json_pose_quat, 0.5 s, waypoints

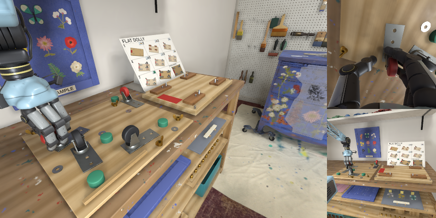R 840 143 47, 1 -1 -100, -100 -10 0, 56, tips 0 -25 176, 30 15 178, 0 54 178, -30 47 178. Base. Camera 357 304 321, 42 -77 -48, -89 -46 -4
{"arm": {"position": [0.840, 0.143, 0.047], "rotation": [0.001, 0.741, -0.672, 0.004], "gripper": 0.056, "thumb": [0.000, -0.025, 0.176], "index": [0.030, 0.015, 0.178], "middle": [0.000, 0.054, 0.178], "ring": [-0.030, 0.047, 0.178]}, "base": [0.000, 0.000, 0.000]}

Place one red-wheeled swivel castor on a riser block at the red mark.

{"arm": {"gripper": 0.048, "thumb": [0.000, -0.016, 0.176], "index": [0.030, 0.006, 0.178]}}
